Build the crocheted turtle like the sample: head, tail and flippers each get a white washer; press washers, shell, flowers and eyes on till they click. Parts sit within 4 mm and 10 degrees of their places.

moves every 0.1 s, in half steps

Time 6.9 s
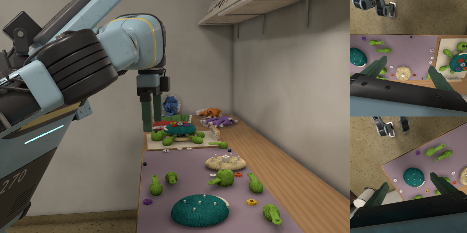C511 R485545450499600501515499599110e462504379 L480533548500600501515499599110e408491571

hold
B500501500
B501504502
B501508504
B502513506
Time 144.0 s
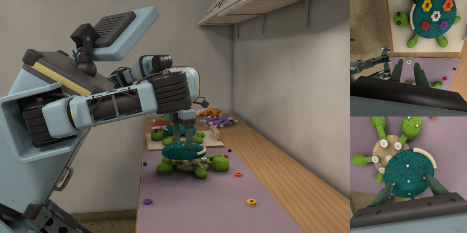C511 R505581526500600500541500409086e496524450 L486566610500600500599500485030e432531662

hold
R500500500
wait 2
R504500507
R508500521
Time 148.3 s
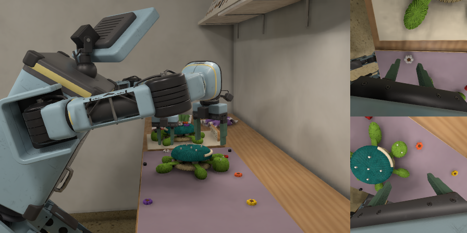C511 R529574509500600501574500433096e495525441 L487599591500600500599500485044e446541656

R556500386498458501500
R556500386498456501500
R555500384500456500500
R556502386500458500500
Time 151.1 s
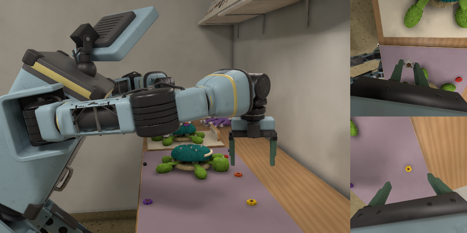C511 R551578463500600500599500485096e489530419 L489586589501600500599499488028e447536655

Re499498498 L533426434501482502500e568462449
L549452407499476503500e589466428
L554478394501472502500e593476414
L556492390500472500500e587484406
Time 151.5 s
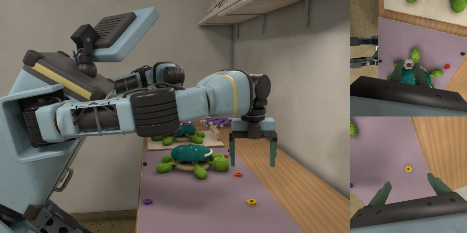C511 R551578463500600500599500485096e489530419 L499577569499600501600501506028e464529641

L556500390499472498500e575488405
L557504392499470498500e566492401
L553508401499472498500e554498407
L545510416499478498500e540498419
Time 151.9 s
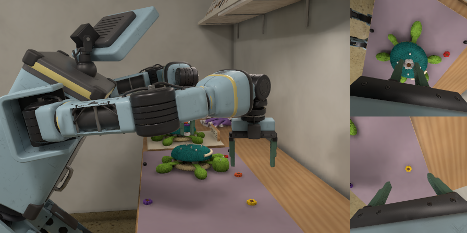C511 R551578463500600500599500485096e489530419 L511578547499600501596500527028e479527620

L532514443499484498500e526504442
L518516469499490498500e515510468
L509510487e505506488
hold
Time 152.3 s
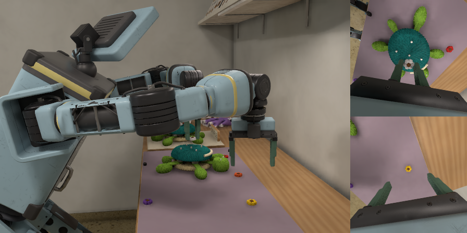C511 R551578463500600500599500485096e489530419 L514580540500600500595500533028e483527611

hold
hold
L498506505
L497514511
L495524512
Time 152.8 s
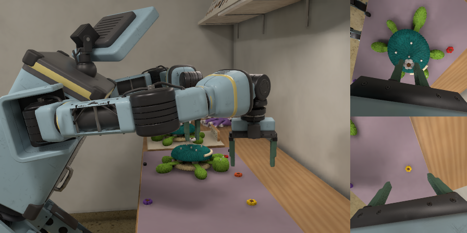C511 R551578463500600500599500485096e489530419 L514581542500600500595499532028e483528612

L495530512
L496528506
L499522503
L500516500
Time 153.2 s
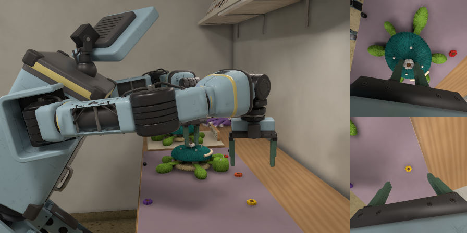C511 R551578463500600500599500485096e489530419 L513587543500600500595500532028e482531614

L500514500
L500512500
L500512500
hold
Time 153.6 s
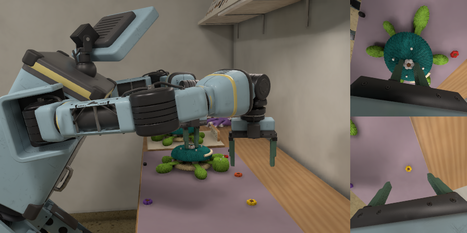C511 R551578463500600500599500485096e489530419 L513589543500600500595500532028e483532614

hold
L500502500
L500494500
L500492500
R500498500
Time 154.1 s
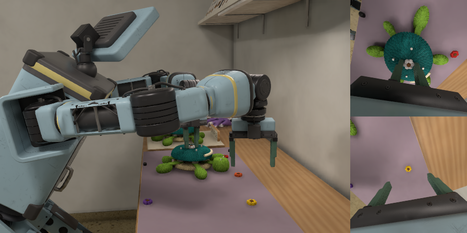C511 R551578463500600500599500485096e489530419 L513588543500600500595500532028e483532614

hold
hold
L500500500
L500502500
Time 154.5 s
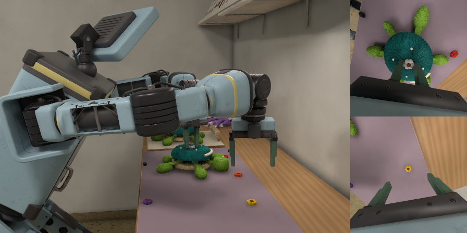C511 R551578463500600500599500485096e489530420 L513588543500600500595500532028e483532614

L500502500
L500500500500500500510
hold
hold
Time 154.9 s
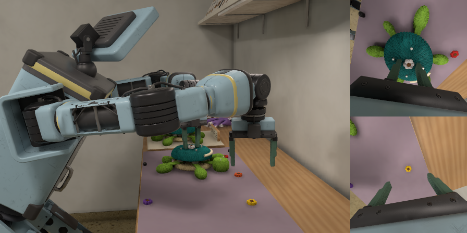C511 R551578463500600500599500485096e489530420 L513588543500600500595500532038e483533614

hold
L500498500
L500488500
L504474503500502500500e496478502
L531470520500518500500
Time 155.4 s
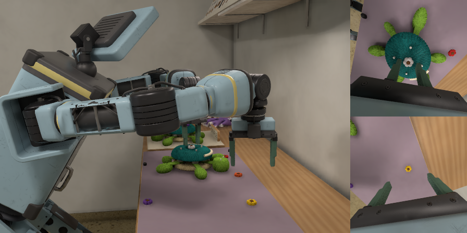C511 R551578463500600500599500485096e489530420 L514585544501600500595499530038e482530614

L561476541500536500503
L585488557498552501500
L598498564498560501500
L603514566500562500500
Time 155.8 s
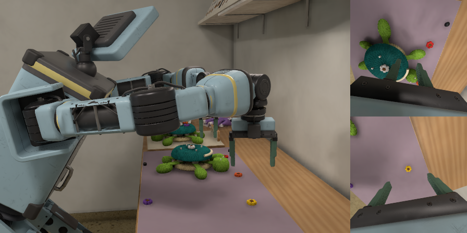C511 R551578463500600500599500485096e489530420 L533583556499600499600501491041e482531615

L597532563501560497503e511518478
L577556550501546497500e511528478
L553570534499530498500e511536481
L529562517499516498500e507528487
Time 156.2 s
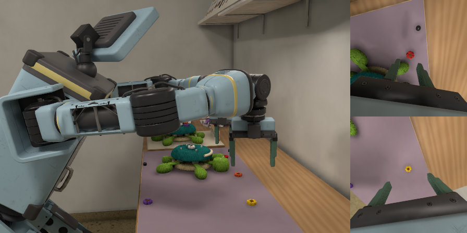C511 R551578463500600500599500485096e489530420 L548595566499600500593501462044e484537610

L509542504501508497500e503520496
L502520499
L500508500
hold
hold
